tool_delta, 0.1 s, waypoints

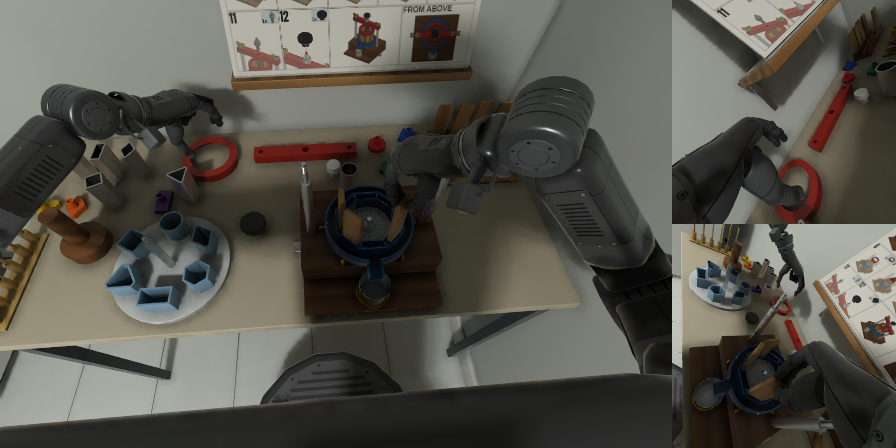R 109 410 289, 0 100 -1, -76 1 65, 4, tips 15 37 124, 24 56 126, 7 57 125, -10 43 56, -22 41 51. L -272 473 494, 13 97 22, -50 26 -83, 70, tips 15 -4 124, 23 -89 125, 6 -89 125, -10 -41 65, -22 -39 59. Base. Head -4 57. Camera 624, 0 86 51, 100 0 0

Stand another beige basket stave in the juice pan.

R500500506497498501496t502517494i497491496m499492496r500500500l500500500 L500500500500500500499t500499500i501500500m500500500r500500499l500500500 B500499500
